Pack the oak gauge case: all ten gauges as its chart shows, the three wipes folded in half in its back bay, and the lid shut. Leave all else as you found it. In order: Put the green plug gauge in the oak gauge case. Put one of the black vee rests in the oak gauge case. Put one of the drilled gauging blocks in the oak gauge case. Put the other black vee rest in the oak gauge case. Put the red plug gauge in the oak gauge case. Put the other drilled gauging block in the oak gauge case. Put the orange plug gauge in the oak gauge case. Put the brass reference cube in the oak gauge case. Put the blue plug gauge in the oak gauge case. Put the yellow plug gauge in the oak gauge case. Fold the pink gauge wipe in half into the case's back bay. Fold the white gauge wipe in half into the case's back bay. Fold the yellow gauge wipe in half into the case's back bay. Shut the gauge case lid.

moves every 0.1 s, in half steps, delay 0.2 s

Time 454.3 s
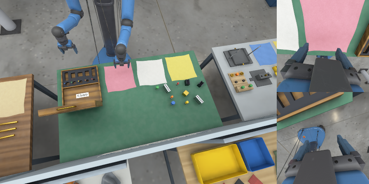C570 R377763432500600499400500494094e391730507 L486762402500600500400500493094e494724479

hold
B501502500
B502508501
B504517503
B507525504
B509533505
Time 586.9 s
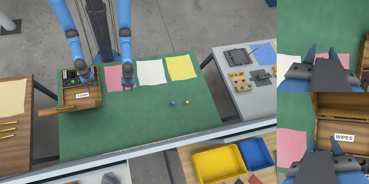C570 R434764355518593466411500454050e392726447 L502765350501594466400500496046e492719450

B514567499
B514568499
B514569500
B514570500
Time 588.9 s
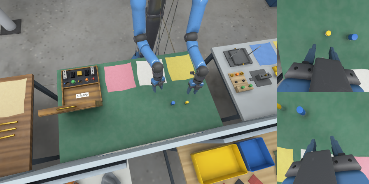C570 R560764353517593466411499454050e520726446 L628766349501594466400499497046e619719448

hold
hold
hold
hold
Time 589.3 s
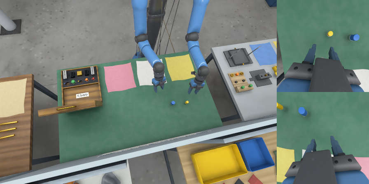C570 R561764353517593466411500454050e522726446 L629765349501594466400500497046e622719448

hold
L498504492
L492510480
L486518464
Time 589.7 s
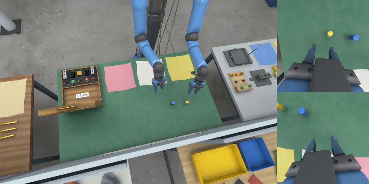C570 R561764353517593466411500454050e522726446 L629766349501594466400500497046e622719448

L482526452
L482528446
L482528448
L486520460500500500500
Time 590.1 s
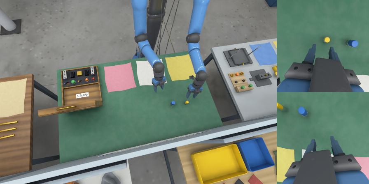C570 R561764353517593466411500454050e522726446 L627769341501594466400500497046e621714441

L492512476
L496504490
hold
hold
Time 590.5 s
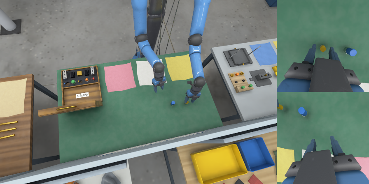C570 R561765353517593466411500454050e522726446 L624775332501594466400500497046e620707431

hold
hold
hold
hold
L500504500
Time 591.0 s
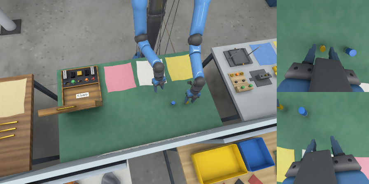C570 R561764353517593466411500454050e522726446 L623774332501594466400500497046e620707431

L500510500
L500516500
L498524500
L498528500
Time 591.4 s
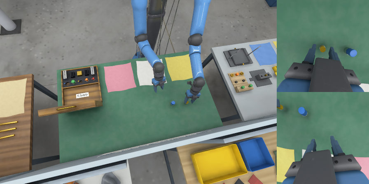C570 R561764353517593466411500454050e522726446 L624776332501594466400500497046e620706431

L498526500
L500518500
L500512500
hold
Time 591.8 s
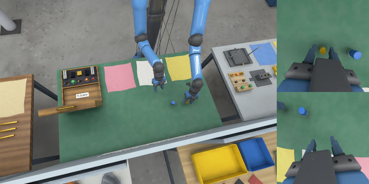C570 R561764353517593466411500454050e522726446 L623781332501594466400500497046e620705429

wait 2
L500500500500500500460
L500500500500500500460
L500498500500500500460
hold
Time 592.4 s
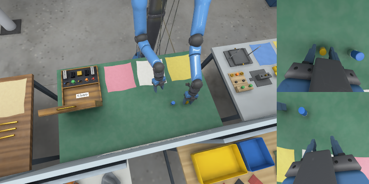C570 R561764353517593466411500454050e522726446 L623783332501594466400500497046e620704428

hold
L500500500500500500464
hold
hold
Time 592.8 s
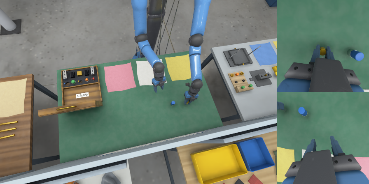C570 R561764353517593466411500454050e522726446 L623783332501594466400500497021e620704428

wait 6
L498502500
hold
hold
L500490500
L500474500
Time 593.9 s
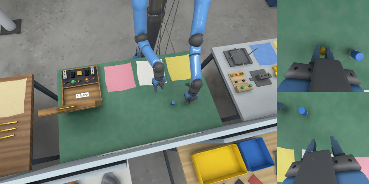C570 R561764353517593466411500454050e522726446 L623783332501594466400500497021e620704428

L500450500
L502434506
L512438520500498500500
L522454536500496500500
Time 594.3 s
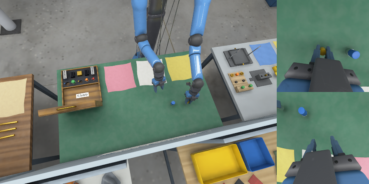C570 R561765353517593466411500454050e522726446 L623778332501594466400500497021e620706430

L532472550500494500500
R502500500 L540486562500494500500
R510500494 L544494570502492500500
R522500484 L544496572502492500500
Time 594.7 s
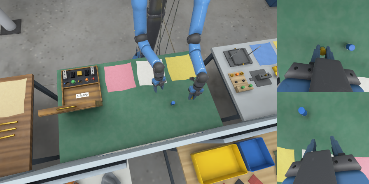C570 R561764353517593466411500454050e522726446 L627767339502594466400500494021e621713439

R540500472 L546496572500492500500
R556502460500498500500 L546498572500492500500
R566500452 L546498572500492500500
R568500450500498500500 L546498572500492500500
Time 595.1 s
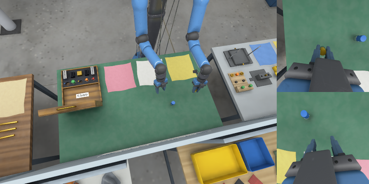C570 R566765350517593466411500454050e525724442 L637765355504594466401500488021e624721453

R570502452 L544496570500492498500
R568502452 L538496566502494498500
R562506456500498500500 L528496548502496500500
R554512462 L518498530500496500500
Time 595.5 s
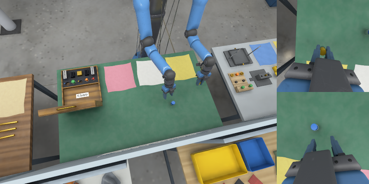C570 R581766339517593467412500453050e534716429 L647765371506594466402500482021e624726466

R536526474 L508500514
R518538484 L502500504
R506536494
R502522500
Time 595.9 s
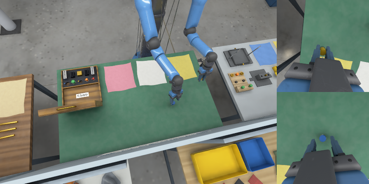C570 R593769331517593467412500452050e542707419 L652765378507594467402500480021e624727472

R500510502
hold
L500498500
hold
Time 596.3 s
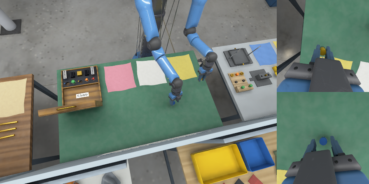C570 R594774330518593467412500452050e544705417 L652765378507594467402500480021e624727472

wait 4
L500498502
hold
hold
hold
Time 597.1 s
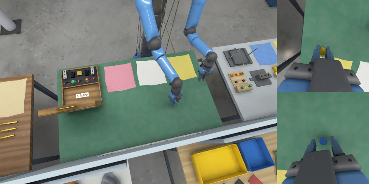C570 R593774330518593467412500452050e544705417 L652764378507594467402500480021e624727472

R500504500
R500510500
R500518500
R502524500
R502528500
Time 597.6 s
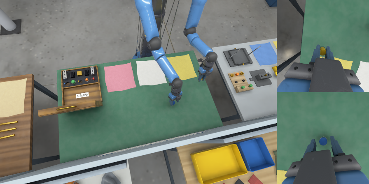C570 R593776330518593467412500452050e544704417 L652764378507594467402500480021e624727472

R500526500
R500520500
R500510500
R500504500
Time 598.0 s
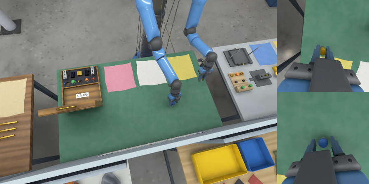C570 R594782330518593467412500452050e545702415 L652765378507594467402500480021e624727472

hold
hold
hold
R500500500500500498460
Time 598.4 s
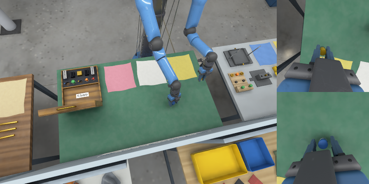C570 R594783330518593467412500452050e546701414 L652764378507594467402500480021e624727472

R500500500500500498460
R500498502500500500460
R500498502
R500500500500500500460
R500500500500500500466
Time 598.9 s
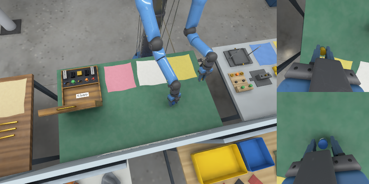C570 R594783330518593467412500452048e545701414 L652765378507594467402500480021e624727472

hold
hold
hold
hold
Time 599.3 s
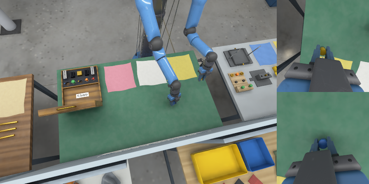C570 R594783330518593467412500452029e546701414 L652764378507594467402500480021e624727472

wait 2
R500490500
R500474500
R498450500
R492434506
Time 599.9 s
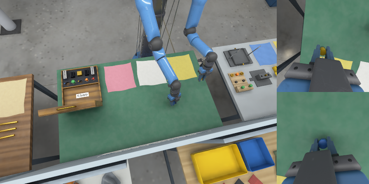C570 R594782330518593467412500452029e545701414 L652765378507594467402500480021e624727472

R478440516500502500500
R464454526500506500500
R448472536500508500500
R438484542500510500500
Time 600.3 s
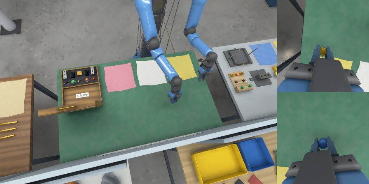C570 R592771331518593467412500452029e542708420 L652765378507594467402500480021e624727472

R432490546500512500500
R432492546500512500500
R430494546500512500500
R430492548500512502500
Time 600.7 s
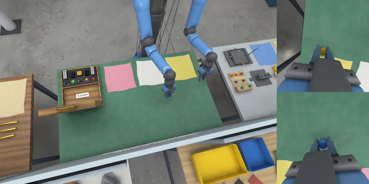C570 R577766341515593466408501460029e533718431 L652765378507594467402500480021e624727472

R430492548500512502500
R432492546500510500500
R432492546500510500500
R432492548500512500500
